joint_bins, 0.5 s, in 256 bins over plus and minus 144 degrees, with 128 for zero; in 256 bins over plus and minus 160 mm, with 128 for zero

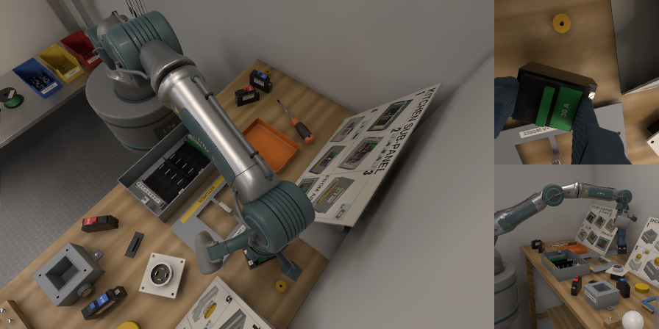R joints 13 54 45 -7 82 -165, 733 -185 116, -5 -11 -99, -44 -89 12, 56. Torso joints 103. Base. Camera 781 -261 713, -30 34 -89, 76 65 -1

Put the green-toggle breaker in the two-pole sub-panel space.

128 115 146 130 126 160 124 128 128 128 128
